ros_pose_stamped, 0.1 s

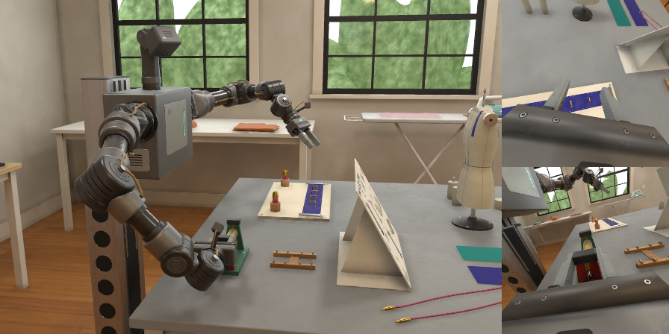R 371 -333 822, -3 100 -1, 100 3 1, 39. L 570 368 976, 67 -24 -71, -34 -94 0, 58. Camera 703 -1612 1326, -19 96 -22, 98 19 -1
right_pose: {position: {x: 0.3713, y: -0.3333, z: 0.8217}, orientation: {x: -0.490, y: -0.513, z: -0.494, w: 0.503}}
right_gripper: {position: 0.0388}
left_pose: {position: {x: 0.5701, y: 0.3678, z: 0.9763}, orientation: {x: 0.910, y: -0.159, z: 0.378, w: 0.068}}
left_gripper: {position: 0.0577}

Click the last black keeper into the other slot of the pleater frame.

right_pose: {position: {x: 0.3711, y: -0.3342, z: 0.8102}, orientation: {x: -0.504, y: -0.515, z: -0.485, w: 0.496}}
right_gripper: {position: 0.0275}
left_pose: {position: {x: 0.5725, y: 0.3661, z: 0.9764}, orientation: {x: 0.910, y: -0.159, z: 0.377, w: 0.067}}
